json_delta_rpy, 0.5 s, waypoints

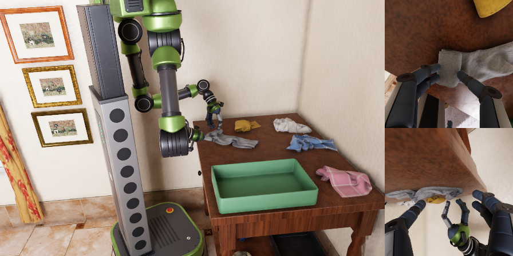R 319 -64 824, 69 46 -56, -55 83 1, 89, tips 0 -54 146, 12 52 147, -12 53 147. L 448 38 818, 2 -9 -100, 23 -97 9, 30, tips 0 24 146, 12 -23 147, -12 -24 147. Base. Camera -327 -1252 1542, 39 81 -43, 89 -46 -5

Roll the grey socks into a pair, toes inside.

{"right": {"position": {"x": -0.2, "y": 0.4, "z": 0.1}, "thumb": {"thumb_x": 0.0, "thumb_y": 0.3, "thumb_z": -0.1}, "index": {"index_x": 0.0, "index_y": 0.1, "index_z": -0.3}, "middle": {"middle_x": 0.0, "middle_y": 0.1, "middle_z": -0.3}}, "left": {"position": {"x": -3.6, "y": 14.4, "z": -5.9}, "rotation": {"roll": -7.1, "pitch": -1.5, "yaw": 0.6}, "thumb": {"thumb_x": 0.0, "thumb_y": 0.1, "thumb_z": 0.0}, "index": {"index_x": 0.0, "index_y": -0.1, "index_z": -0.1}, "middle": {"middle_x": 0.0, "middle_y": 0.7, "middle_z": -0.1}}}
